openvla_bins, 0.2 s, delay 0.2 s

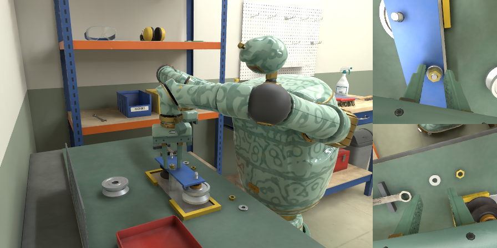R -2 62 1046, 2 97 26, 45 22 -87, 40. L -42 119 832, 1 97 26, -99 4 -12, 29. Base. Camera 446, 0 -97 -26

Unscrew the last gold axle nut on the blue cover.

128 128 128 128 128 128 93 128 128 128 128 218 152 68 128 128 128
